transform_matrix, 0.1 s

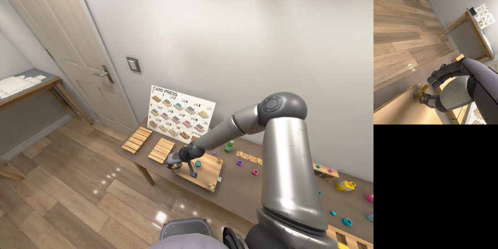R 382 31 890, 0 1 -100, 21 98 1, 20, tips 13 23 104, 20 56 106, 5 55 105, -8 33 56. Base. Head -5 49. Camera 128 -8 1494, 66 -6 -75, -9 -100 0
matrix: -0.979 0.206 0.003 0.382 0.206 0.979 0.008 0.031 -0.002 0.008 -1.000 0.890; gripper: 0.020; thumb: 0.013 0.023 0.104; index: 0.020 0.056 0.106; middle: 0.005 0.055 0.105; ring: -0.008 0.033 0.056
base: 0.000 0.000 0.000
head: -0.087 0.850

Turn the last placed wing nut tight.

matrix: -0.874 -0.486 0.000 0.382 -0.486 0.874 0.000 0.025 0.000 0.000 -1.000 0.890; gripper: 0.018; thumb: 0.012 0.025 0.104; index: 0.020 0.053 0.105; middle: 0.005 0.054 0.105
